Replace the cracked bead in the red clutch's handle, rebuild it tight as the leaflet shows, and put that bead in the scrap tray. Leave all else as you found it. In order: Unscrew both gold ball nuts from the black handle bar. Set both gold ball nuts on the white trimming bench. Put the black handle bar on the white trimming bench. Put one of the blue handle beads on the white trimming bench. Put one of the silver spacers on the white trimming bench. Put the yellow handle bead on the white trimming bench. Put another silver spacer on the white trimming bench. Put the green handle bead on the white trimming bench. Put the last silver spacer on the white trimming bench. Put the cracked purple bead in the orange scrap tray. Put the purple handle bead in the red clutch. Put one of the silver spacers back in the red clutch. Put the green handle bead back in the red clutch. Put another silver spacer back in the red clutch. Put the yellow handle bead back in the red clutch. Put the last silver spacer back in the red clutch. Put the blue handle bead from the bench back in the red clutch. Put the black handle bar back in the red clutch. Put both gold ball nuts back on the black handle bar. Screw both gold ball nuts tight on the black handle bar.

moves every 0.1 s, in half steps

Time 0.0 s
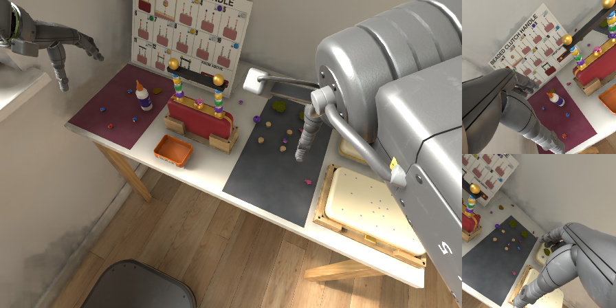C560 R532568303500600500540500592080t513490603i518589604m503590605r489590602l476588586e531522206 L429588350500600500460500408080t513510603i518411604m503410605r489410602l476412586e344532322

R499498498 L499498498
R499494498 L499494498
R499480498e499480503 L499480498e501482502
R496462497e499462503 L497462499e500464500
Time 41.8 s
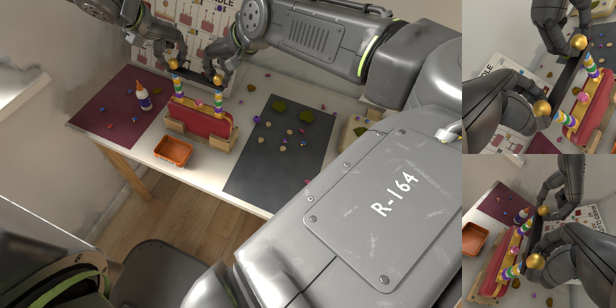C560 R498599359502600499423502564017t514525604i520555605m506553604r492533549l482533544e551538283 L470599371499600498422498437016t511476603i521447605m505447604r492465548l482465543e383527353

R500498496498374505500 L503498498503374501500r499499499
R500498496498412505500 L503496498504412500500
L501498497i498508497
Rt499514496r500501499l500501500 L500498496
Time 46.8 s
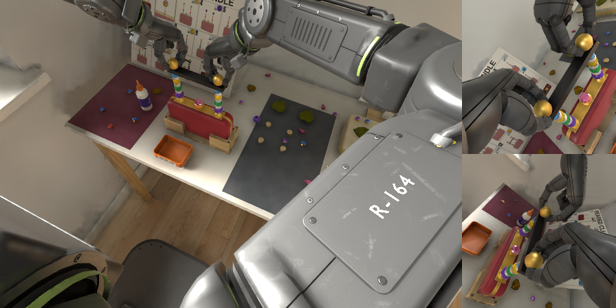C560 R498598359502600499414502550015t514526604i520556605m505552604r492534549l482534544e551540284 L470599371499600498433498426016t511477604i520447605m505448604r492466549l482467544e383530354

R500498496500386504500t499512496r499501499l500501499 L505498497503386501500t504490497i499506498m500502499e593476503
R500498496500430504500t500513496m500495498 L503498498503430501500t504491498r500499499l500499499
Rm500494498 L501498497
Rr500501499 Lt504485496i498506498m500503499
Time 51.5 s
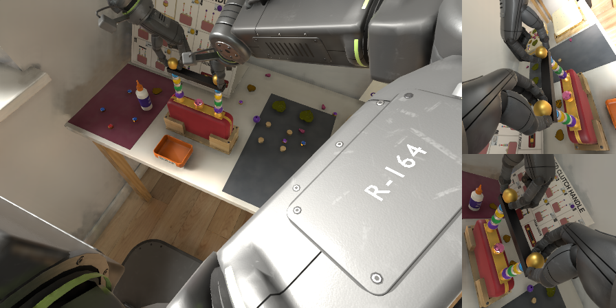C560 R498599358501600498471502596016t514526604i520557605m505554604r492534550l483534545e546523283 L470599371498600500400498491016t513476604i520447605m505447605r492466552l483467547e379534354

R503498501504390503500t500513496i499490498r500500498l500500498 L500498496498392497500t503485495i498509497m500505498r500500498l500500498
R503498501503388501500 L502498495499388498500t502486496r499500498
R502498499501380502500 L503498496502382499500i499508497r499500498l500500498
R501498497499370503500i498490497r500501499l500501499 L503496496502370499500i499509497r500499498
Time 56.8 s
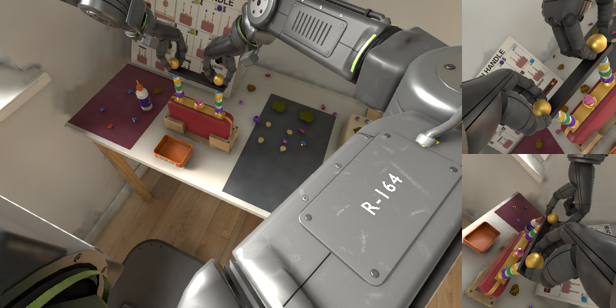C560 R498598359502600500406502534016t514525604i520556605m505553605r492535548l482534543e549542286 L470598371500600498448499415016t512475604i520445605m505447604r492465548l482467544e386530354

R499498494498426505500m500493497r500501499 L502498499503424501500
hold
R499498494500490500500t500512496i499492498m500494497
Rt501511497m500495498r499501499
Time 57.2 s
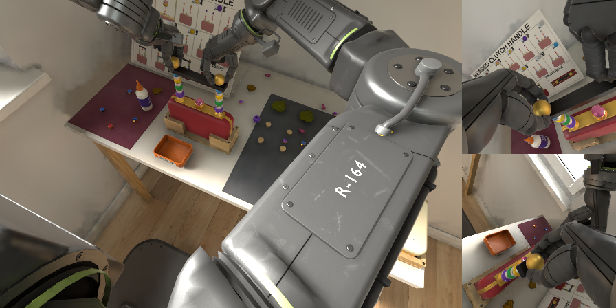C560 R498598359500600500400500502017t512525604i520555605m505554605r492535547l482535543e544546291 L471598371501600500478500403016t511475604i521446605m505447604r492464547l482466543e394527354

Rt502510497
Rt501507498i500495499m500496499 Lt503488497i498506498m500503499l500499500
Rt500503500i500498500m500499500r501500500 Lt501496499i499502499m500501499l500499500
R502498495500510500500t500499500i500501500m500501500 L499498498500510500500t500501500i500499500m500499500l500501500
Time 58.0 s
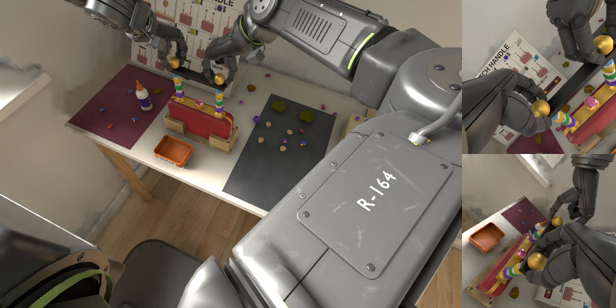C560 R499599359502600499410502544023t511522604i520558606m505558606r492536547l482535542e550540284 L471599371499600499439499421022t511478604i521443605m505443604r492464547l482466543e385527353

R497496495502620503500t501495500i499505499m500505499r500499504l501498502e495392478 L497496499499620498500t501505500m500494500r500502503l501501502
R497496495502608503500t501496500i499504499r499499503l500499503e471390498 L499496503501608497500m501496501r500501505l501501504
R495496496502600503500i500501500r499499505l500499505e475432505 L500496504500600496500e481548506
R495498496501602502500l500499504e485482510 L501498502500602496500i499499500r500500502
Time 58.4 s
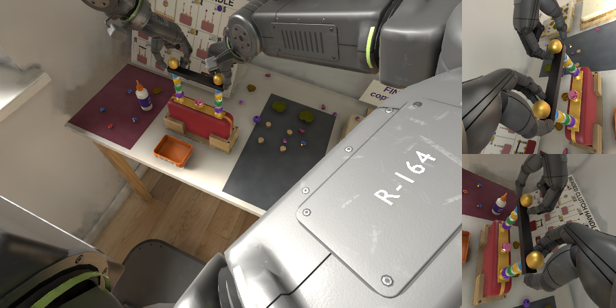C560 R499599358501600499451502587033t512517604i520563605m505562605r492535550l482534545e548523282 L470599371498600500405498470031t512482604i521439605m505438605r492466551l482467546e379529353

R496498497503614501500m500499500r500500503l500499503 L500498500499614498500r500500502l500500501
R498496501504628500500i500499500r500500502l501499502 L502498499499628498500l500500501
R498496501503638498500r500500502e435496564 L501498497496638497500l500500501
R497496499503626498500e426486564 L503498496495626496500r500500502l500500501
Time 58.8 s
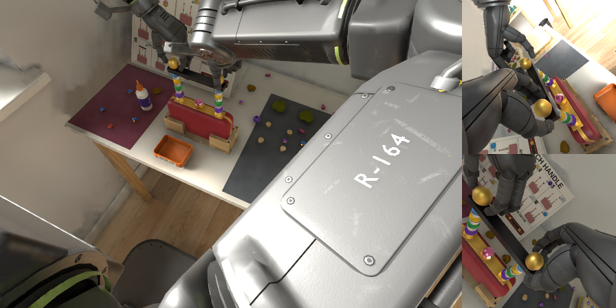C560 R498599358499600498527502596032t512517604i520562605m505562605r492534554l482532549e543524288 L470599372498600501411498546032t512483604i520438605m506438605r492466553l482467548e384543356

R496496497503584498500 L502496495496584497500l500500502
hold
L499498494500512500500
L500498496
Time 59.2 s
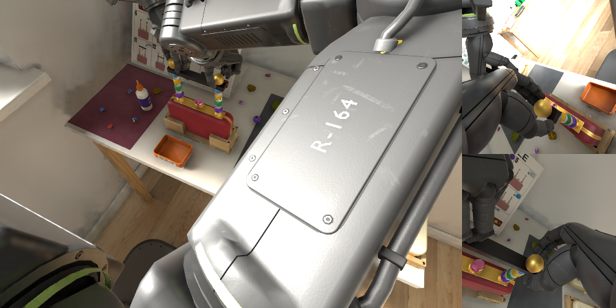C560 R498598358500600500560500580032t512517604i520562605m505562605r492534555l482532550e536522293 L471598371500600500434500575032t512483604i520438605m506438605r492466555l482467550e392546356

hold
Rt501502500i500498500 Lt501499500i500501500m500502500
Rt501505500i500495500m500496501 Lt501496500i500504500m500505500
Ri500495500 Lm500505500
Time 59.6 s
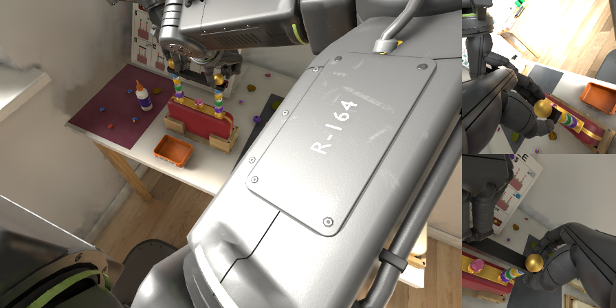C560 R498598358500600500560500580029t513519604i520560605m505561605r492534555l482532550e536522293 L471598371500600500434500575029t513482604i520439605m506440605r492466555l482467550e393546356

R498498497500498500500t500505500i500495500m500495500 L500498496501498502500t500496500i500504500m500505500
Rt500504500i500495500m500495500 Lt500497500i500504500m500504500
R501498497500496500500t500503499i500498499m500498499 L500498496500496500500t500497500i500504500
Rt500508498i499496499m500496499r500500499l500501499 L499498498500496500500t500501500i500501500m500501500
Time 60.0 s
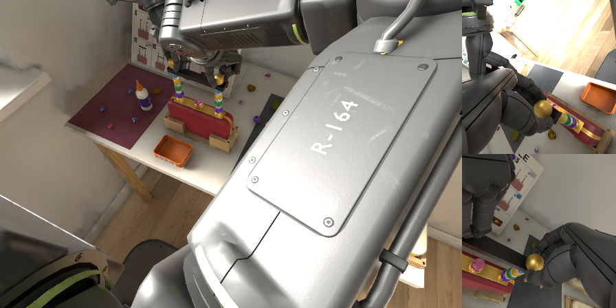C560 R498598358500600500559500581020t513523605i520556606m505555605r492534555l482532550e536522293 L471598371499600500433500575021t513478604i520444605m506445605r492466555l482467550e392546356

R501498497500496500500t500507498m500498499r500500498l500500498 Lt500495499i500501500m500503499
R501498497500494500500i499496499m500497499 L499500498500494500500t501488497i500504499m499506498r500500498l500500498
R501498497500460500500t500508498i499494499m500497499r500500498l501500498 L500500496500458500500t502483495i499507498m499509496l501500498
R501498497500414500500t501510497i499493498m500496498r500500498l501501498e547502458 L500500496501414502500r500500497e434474493
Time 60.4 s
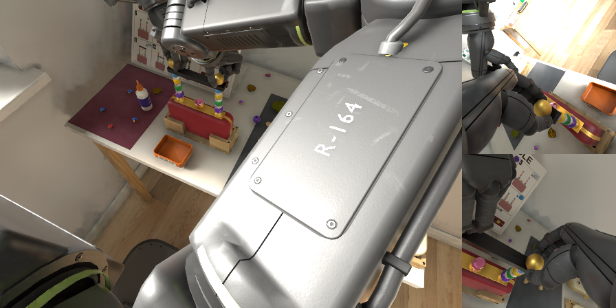C560 R498598358500600500553500585018t513524604i520556605m505554605r492534553l482533548e538523292 L471598371499600500428500569017t512476604i520445605m505447605r492466554l482467549e391546356

R500498496500380500500t501512496m500496498r500500498 L500498496503380501500t502484496i499508498m500509497l501500498
R502498495500366500500t501514496i499493498m500495498r500500498l500500498 L500496496502368499500r499500498
R502498495501372502500t501515496i499491498m500494498r500500498l500500498e538502461 L500496496500374496500i499508498r499500498l500500498e461418483
R503498498503384501500i499490497r500500498e531520474 L502498495500386496500t502484495m500507497r500500498l500500498
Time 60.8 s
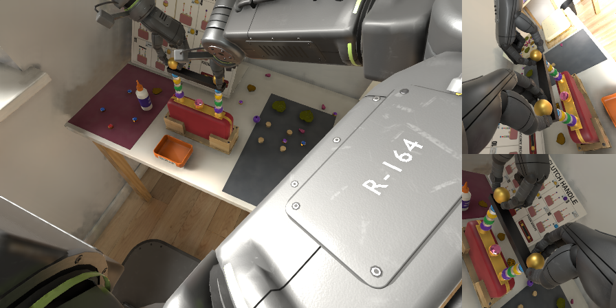C560 R498598358501600498483502599017t514526604i520556605m505554604r492534550l482533545e547523283 L470598371498600501400498503016t512476604i520446605m505448605r492466551l483467547e379536354

R503498501504394503500i499489497r500500498l500501498 L501498493500394496500t502485495i498507498m500505498r500500498e510434490
R503498501502392503500t500514495m500492497r500501498 L501498493499392498500t502487496i498506498m500504498r500499498l500500498
R502498499501384502500 L503498496499384498500r500499498l500499498
R502498499499374503500 L503498498502374499500m500507497
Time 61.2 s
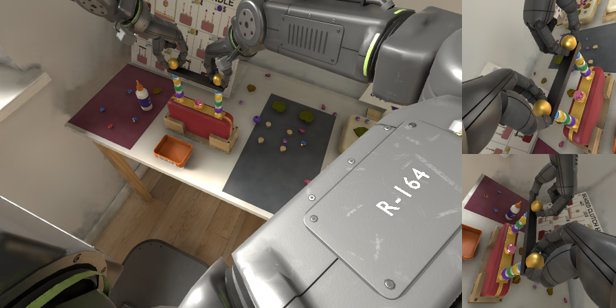C560 R498598358502600499427502568016t514526604i520556605m505553604r492535548l482534543e551534282 L470598371499600498418498442017t511475604i520446605m505447605r492465549l482467544e381527353

R501498497500364504500 L503498498502364499500t504486496i499508498m500509497r500499498e583498509
R500498496500380504500m500494498r500501499l500501499 L503498498504380500500t504485495l500499499
R500498496501420506500 L503498496504422500500
L503498496503464501500t504484495m499507497r500499499
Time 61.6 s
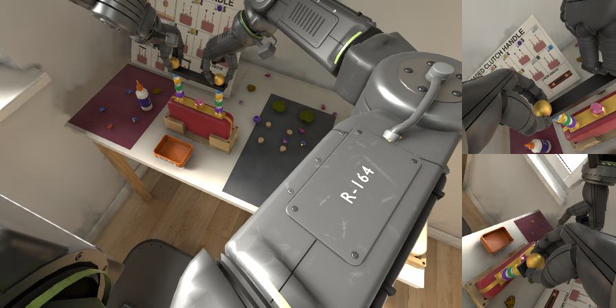C560 R498598359500600500400500506016t513526604i520556605m505554605r492536547l482535543e545546290 L471598371501600499473500404016t512476604i520447605m506448605r492464547l482466543e393527354

Rt499511497i499491498 Ll500499500
Rt499508498i499493498m500495498
Rt500511497i499492498
Rt501510497i499494498 Lt503488497i499505498m500505498
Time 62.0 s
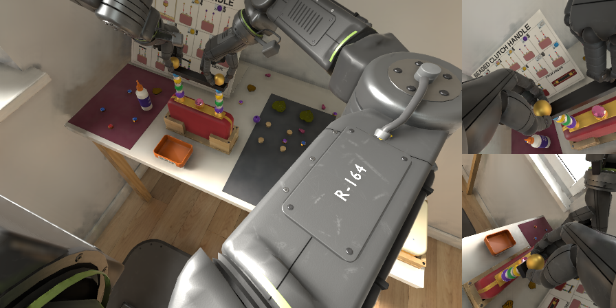C560 R498598358500600501400500501017t512525604i520555605m505554605r492536547l482535542e545547291 L471598371501600500478500403016t512476604i520446605m505448605r492464547l482465543e394527354

Rt501504499i500498499m500498499 Lt501495499i499502499m500502499
R500498496499508498500t501500500i500501500m500501500 L501500497500506500500t500501500i500499500m500499500
R500498496499546498500t500499500i500501500m500501500 L501500497500546500500t500501500i500499500m500499500
R501500497499592498500t500498500i500502500m500502500e543460453 L500500496498592501500t500502500i500498500m500498500e438500495
R500498496502620499500t500498500i500502500m500502500 L498498497500620500500t500502500i500498500m500498500
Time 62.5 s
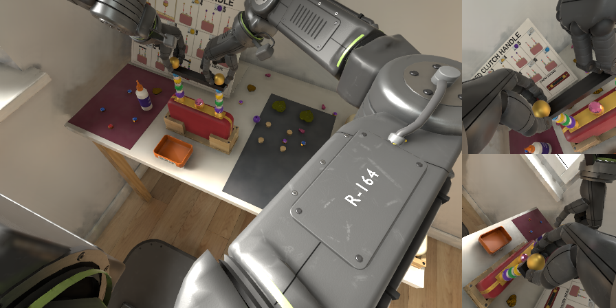C560 R498599359501600499403502524021t512523604i521557605m504556605r492536547l482535542e548544287 L471599371500600499456499410021t511478604i520445605m504445605r492464547l482465543e389527354

R500496496503628501500t500495500i500505500m500505500r500500501l500500501e524404457 L496496497500626500500t500505500i500495500m500494500r500500501l500501501
R497496495504620503500t500495500i499505500m500506500r500500503l501498502e495382475 L497496499501620497500t501504500i500495500m501493499r500501503
R497496495505608504500t501495500m501504500r500499503l500499503 L499496503501608497500m501494499l500501502e470518499
R497498495502596503500i499501500r500498505l500498503e469422506 L500496504500598496500m501498500r500502505l501501505
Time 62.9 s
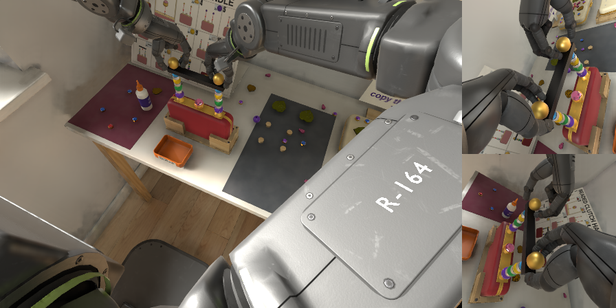C560 R498599358502600499444501583032t512518604i520563606m505562605r492535549l482534544e549526282 L471599370498600499408498461031t512482604i520439605m505438605r492465549l481466544e380527353

R497498495501596502500i500499500l500499504e490484506 L499496503500598496500i500499501r500501504l501501503
R496498497501610502500r500499504 L500498500498610497500
R500496500503626501500l500500503 L502498499499624498500r500500502l500500501
R499494503504638500500e445502558 L501498497499636498500
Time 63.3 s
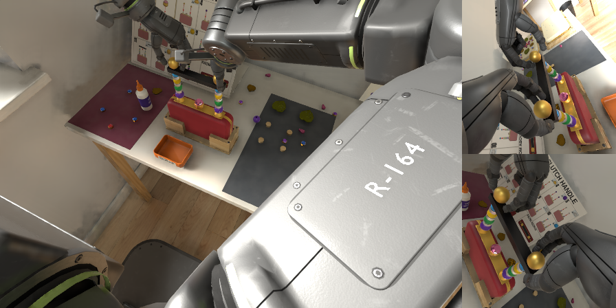C560 R498599358500600498503502600033t513517604i520562606m505562605r492533554l482533548e546524284 L471598371498600500403498523032t512483604i520438606m506438605r492466553l482467547e381539355

R498496501503632498500r500500501e427492566 L501498497498632497500r500500502l500500501
R497496499503594498500l500500501 L500498496496594497500l500500501
Ll500500501
L500498496500516500500l500500501
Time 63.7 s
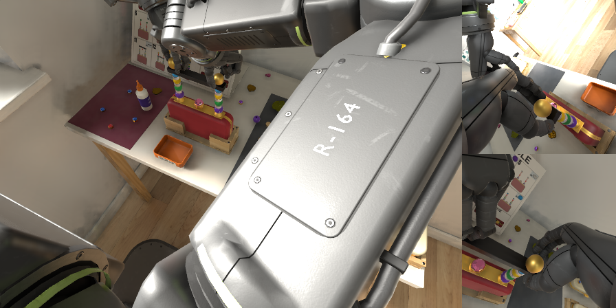C560 R498598359499600500559500581033t513517604i520562606m505562605r492533555l482533550e537523293 L471598371500600499433500574032t512483604i520438606m506438605r492466555l482467549e392546356

Ll500500501
hold
Ri500499500 Li500502499
Rt500504500i500494500m500495500 Lt500496500i500507499m500505500
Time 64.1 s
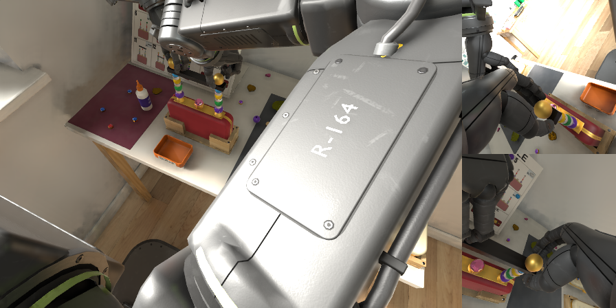C560 R498598358500600500560500580033t513517604i520562606m505562605r492533555l482533550e536523293 L471598371500600500434500575031t512483604i520439606m506438605r492466555l482467549e393546356

Li500506500
R501498497500498500500t500504500i500494500m500495500 L500498496500498500500t500496500m500505500
Rt500503500i500496500m500495500 Lt500497500i500503500m500505500
R501498497500496500500t500503500 L498498497500496500500t500497500
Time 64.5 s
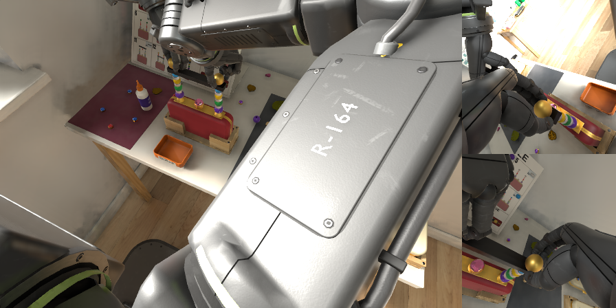C560 R498598358500600500559500580022t513521604i520555606m505556605r492533555l482533550e536523293 L471598371500600500433500575021t512479604i520445605m506444605r492466555l482467550e392546356

Rt500503500 L499498498t500501500i500501500m499500500
R498500497500496500500t500501500i500497499 L499498498500496500500t501494499i499504499m500502499
Rt500507498i499494498m500497498r500500499l501500499 Lt502488497i499507498m500505498r500500498l501500498
R501500497500468500500t501513496i499491497m500494497r500500498l501500498 L499498498501468502500t502483495i499509497m500507497
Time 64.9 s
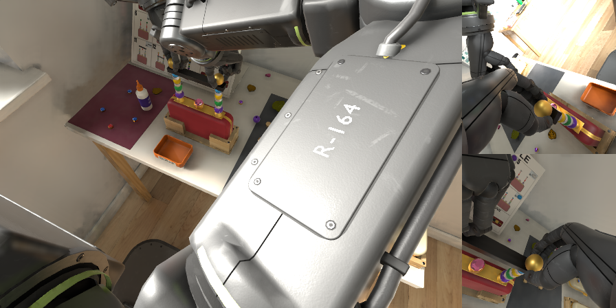C560 R498598358500600500558500582019t513522604i520554605m505554605r492533555l482533550e537523293 L471598371500600500432500573018t512477604i520446605m505446605r492466555l482467549e392546356

R501498497500422500500t501517495i498490497m499492497r500500497e543500462 L499498498501422502500i499509497r500500498e443478495
R500498496500384500500m499493498l501500498 L500498496501384502500t502484495i498511497m499507497r500500498l500500498
R499498494500368500500i498489497r500500498l500500498 L499498494502368499500r500500498e430434484
R501498493500370500500r500500498l500500498 L499496494501370497500r500500498l500500498
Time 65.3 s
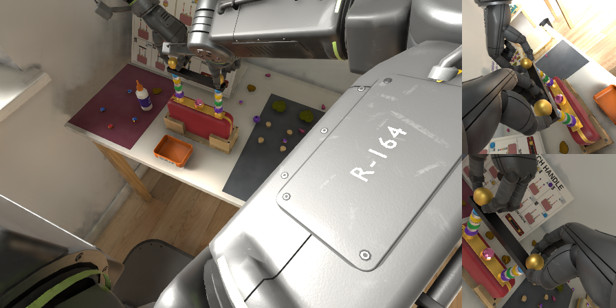C560 R498598358501600499506501600016t513524604i520555606m505553605r492533552l483533547e545523285 L471599371497600500403497526016t512476604i520447605m505448604r492466552l482467547e381540355

R503498496501380502500r500500498l500500498 L500496496500382496500m500506498r500500498l500500498
R504498500504390503500t501513496r500500498e533550482 L500498496500390496500e507432487
R503500501504390503500t501512496r500500498l500501498 L502498495501390497500m501504499r500500498l500499498
R504500500501384502500t500512497m500494498 L504498495502384499500t502485496i498510497m500503499r500500498
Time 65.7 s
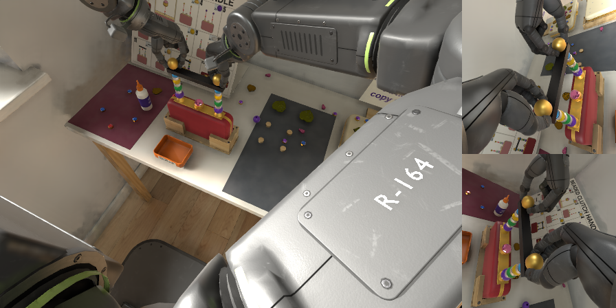C560 R498598358501600499448502585016t514524604i520555606m505552605r492533550l482533545e550529281 L470598371499600499406498466015t512476604i520446605m505449604r492466550l482467545e380527352

R503500498499374503500t499511497i499490497m500496498r499501498 L505498497502376499500t503487496i498509497
R503500498499364503500t498510497i499491497l500501499e466586553 L503498498502366499500t504488497r499499499l500499499e578498509
R501500497500376504500t498509498i499491498 L502498499502376499500t504489497i499508498
R500498496500416504500t499508498r500501499l500501499 L502498499503416501500m501503499r500499499
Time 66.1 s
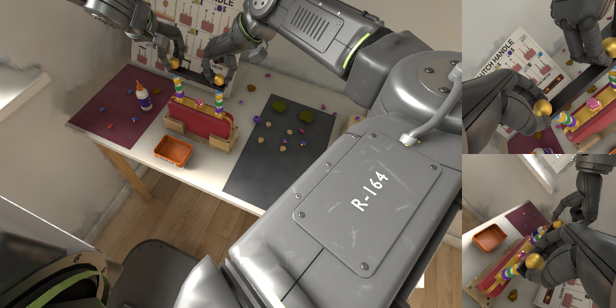C560 R498598359502600500402501519017t513525604i520555606m505553605r491534548l482534544e547544288 L470598371500600498461499408016t511476604i520446605m504448604r491465548l482465543e390526354

Rt500510497i498489497 L503498496503458501500r500499499
Rt501509497i498491497r500501499 Lt504490497
Rt501508498i499492498m501496499r500501500 Lt504490498
Rt501509498i499492498 Lt504491498i498507498m500502500
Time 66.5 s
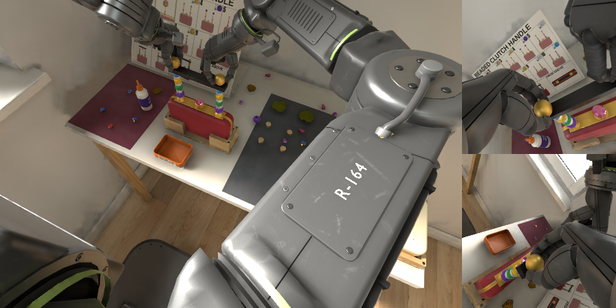C560 R498598358500600501400500502017t512523604i520554606m505553605r492535547l482535543e545546291 L471598371501600500478500402016t511476604i521447606m505448604r492464547l482465543e394526354

Rt501511497r500501500
Rt501507498i499495498m500497499 Lt502494499i499504499m500501500
Rt500501500i500499500m499499500r500499500 L501500497500502500500t500499500i500501500
R502500495500520500500t500499500i500501500m499501500r500499500 L501502497500520500500t500501500i500499500m500499500
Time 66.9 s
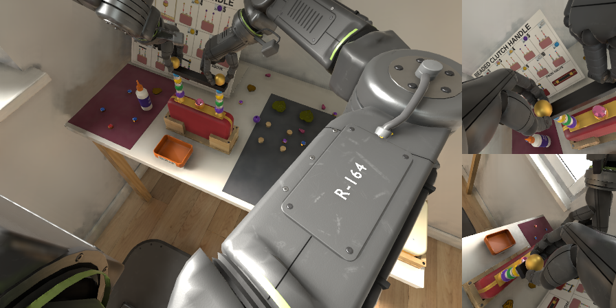C560 R498598359500600500400500502018t512523604i520554606m505553605r492536547l482535543e544546291 L471598371500600500478500402017t511477604i521447606m505448605r492464547l482465543e394526354

R503500496500564500500t500498500i500502500m500502500e533480465 L501502497500564500500t500501500i500498500m500498500e453502498
R503500496500606500500t500498500i500502500m500502500 L500502496498606501500t500502500i500498500m500497500
R500498496500626500500t500497500i500502500m500502500 L498498497500626500500t500502500i500497500m500497500
R495496496501626502500t501495500i499507499m500506499r500500502l500500501e513396465 L496496497499626498500t501505500i500493500m500493500r500500501l500501502e442500491
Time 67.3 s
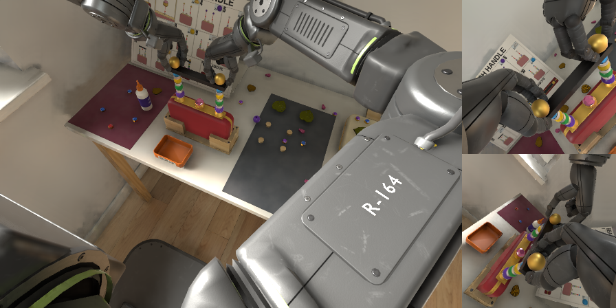C560 R499599358502600499413502549024t511520604i521557606m505557605r492535547l482535543e551540283 L471599370498600499434498425023t511479604i521444606m505444605r492464547l482465543e385527353

R495496496504616503500t501496500i499507499m500507499r500499503l500499503 L496496500501616497500t501504500m500493499r500501503l500502503
R498496497504604503500m501506499r500499506l501498503e466388501 L497496504500606496500t501503500i499496500m500495500r500503504l500502505
R497496495502598503500i500501500m500502500l500499504e478448505 L500496504500598496500t501501500m500499500r500501505
R497498495501604502500i500499500m500499501e491502512 L502496503500606496500
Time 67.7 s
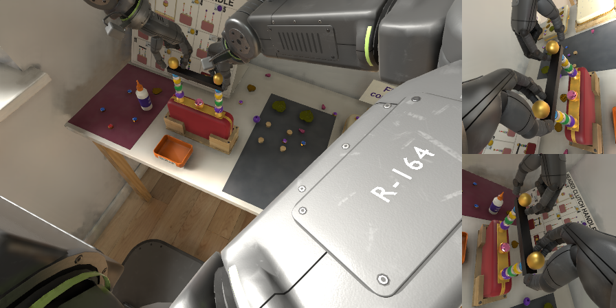C560 R498599358501600499461502592034t512517604i520564605m505564604r492534553l482533546e547522282 L470598371498600500402498481032t512483604i520438606m505437605r492467551l482467547e380529353

R497496499503618501500i500498500r500500502l500500502 L503498501499618498500r500499503l501500501
R499496503504632500500r500500502 L502498499498632497500r500500502l501500501
R498496501503640498500l500500501e429494567 L501498497498640497500r500500502l501500501
R497496499503616498500l500500501 L500498496497616495500l500500502
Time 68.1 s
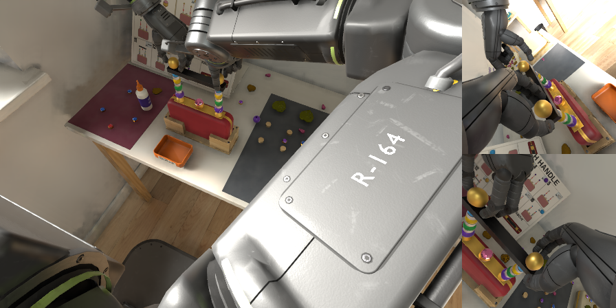C560 R498598358499600499533502594033t512516604i520562605m505562605r492534555l482533549e543525288 L471598372498600501414498552032t512483604i520438606m505438605r492466555l482467549e386543356

R496496497503570496500 L500498496496570497500l500500501
Rl501499501
R500498496499508498500 L502496495501508502500
L500498496
